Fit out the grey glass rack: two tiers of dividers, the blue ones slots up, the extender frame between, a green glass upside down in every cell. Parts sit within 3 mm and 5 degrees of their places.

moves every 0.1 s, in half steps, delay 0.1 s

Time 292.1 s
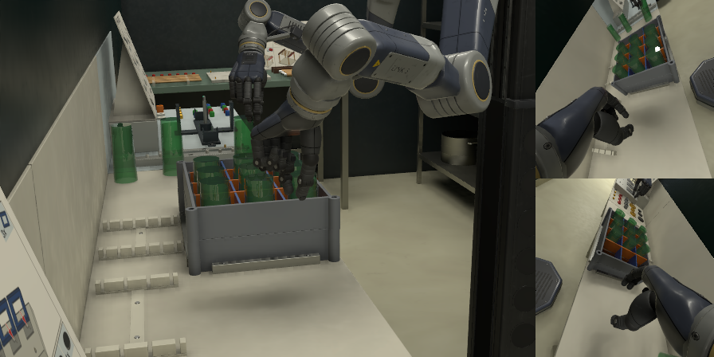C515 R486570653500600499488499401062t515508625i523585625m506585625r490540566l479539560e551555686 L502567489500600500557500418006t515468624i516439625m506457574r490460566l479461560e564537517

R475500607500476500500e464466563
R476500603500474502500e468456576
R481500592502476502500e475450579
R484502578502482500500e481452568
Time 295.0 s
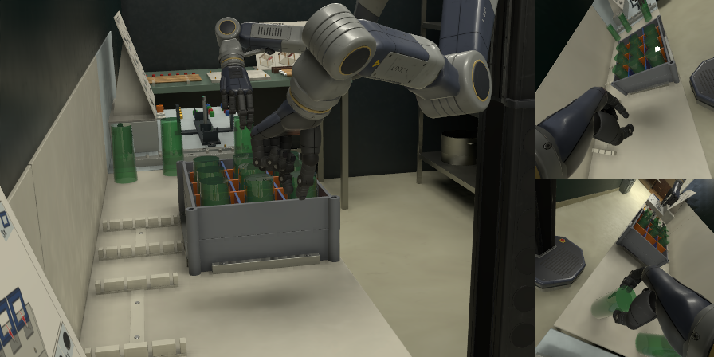C515 R478583688500600500517500401042t515518624i524574625m506576625r490540563l479539557e544543709 L502567489500600500557500418006t515468624i516439625m506457574r490460566l479461560e564537517

Rr500500497l500500498
Rt502520496r500500497l500500498
R502494502
R502476502r500501498l500501498
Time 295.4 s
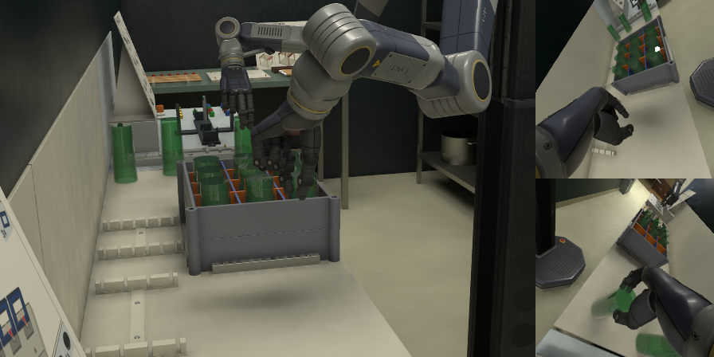C515 R478583688500600500517500401042t515518624i524574625m506576625r490540559l479540554e544543709 L502567489500600500557500418006t515468624i516439625m506457574r490460566l479461560e564537517

R502450500e494488513
R505424491500502502500e493472532
R507404483500504502500r499501499l500501499e493458546
R511402466500508500500e494452550
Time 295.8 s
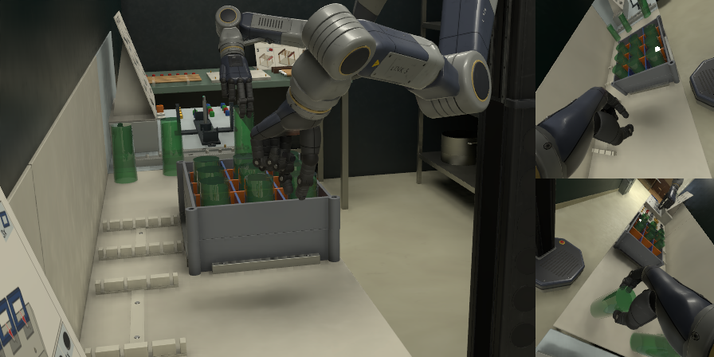C515 R478573687500600500516500401041t515518624i524574625m506574625r490541558l479541552e543540713 L502567489500600500557500418006t515468624i516439625m506457574r490460566l479461560e564537517

R516410449500514498500e495456543
R521428428500518498500t503520496i498487497m500496498r500501499e495478521
R524444413498520500500e495500497
R526464402498522500500e495516481
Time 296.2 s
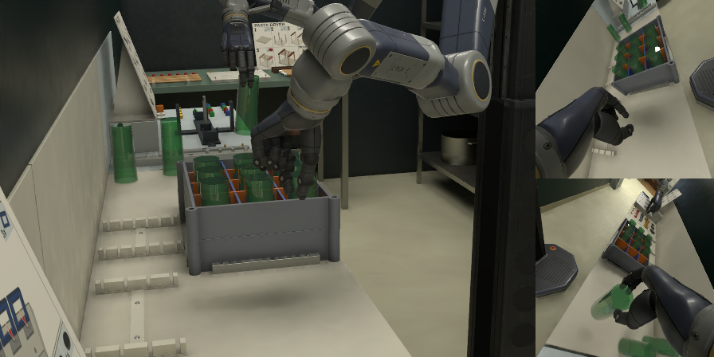C515 R480554676500600501507501400039t514519624i524574625m506570624r490542557l478542551e542532721 L503567489500600500557500418006t515468624i516439625m506457574r490460566l479461560e564537517

R528480400500524500500e494522475
R528492398500526500500e491524471
R527496396498526500500e489522469
R527498396498524500500e482518466
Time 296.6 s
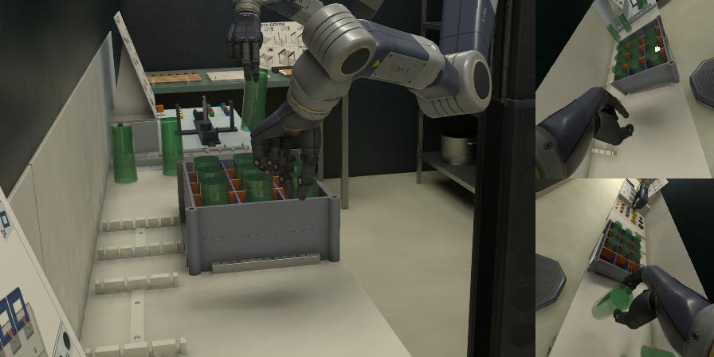C515 R486550654500600501489501401039t514519624i524575625m506571624r490542556l478542551e541536716 L502567489500600500557500418006t515468624i516439625m506457574r490460566l479461560e564537517

R528498398498524500500e476522455
R528498398498526500500e471522450
R528498398500526500500
R528496398500524500500
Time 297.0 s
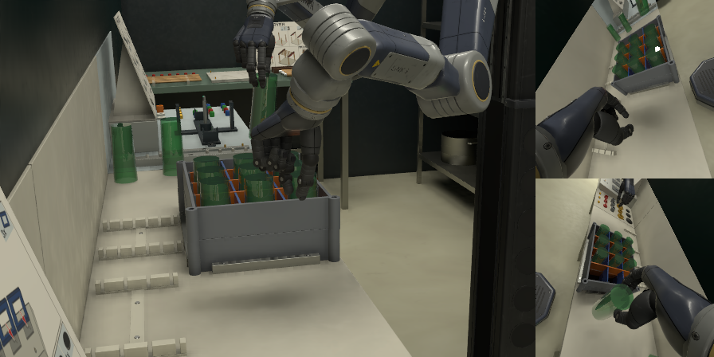C515 R491550632500600500471500404039t514519624i524575625m506571624r490542556l478542551e536540707 L502567489500600500557500418006t515468624i516439625m506457574r490460566l479461560e564537517

R528498400498524500500t504519496i498486497m500497500r500501499
R526498413498522500500
R523500429498518500500
R513510455498512502500
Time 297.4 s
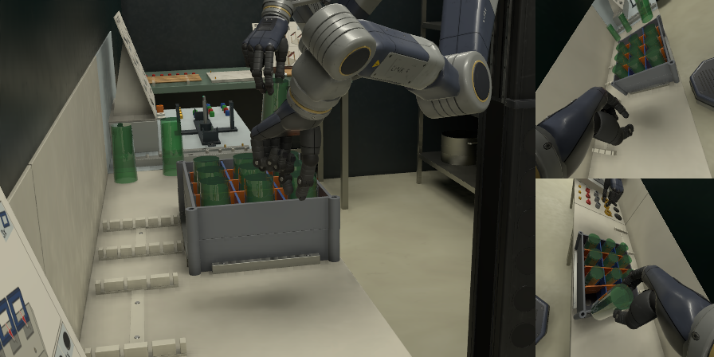C515 R497550610500600500455501411039t515519624i524575625m506571624r490543556l478542551e526541695 L502567489500600500557500418006t515468624i516439625m506457574r490460566l479461560e564537517

R509518478500506502500
R503512495
hold
R501498504498500500500
